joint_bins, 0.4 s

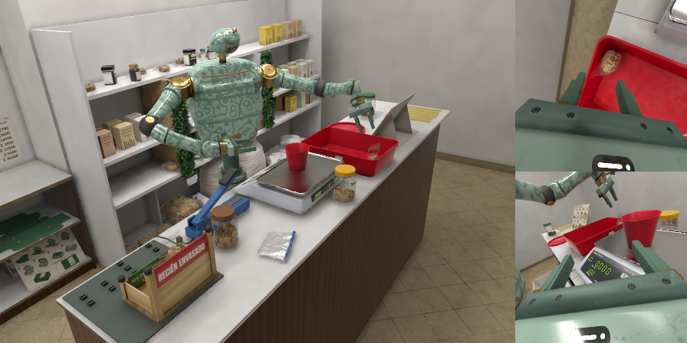R joints 69 46 -103 107 17 30 28, 388 -9 206, 10 99 -4, 99 -10 1, 100. L joints 50 62 -31 79 87 -98 -21, 536 544 232, 43 14 -89, -72 -54 -43, 53. Torso joints 532. Base. Camera 2073 -607 942, -84 31 -44, 37 93 -5

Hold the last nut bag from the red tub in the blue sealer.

128 128 128 128 128 128 128 233 134 99 127 66 108 162 67 130 128 128 128 128
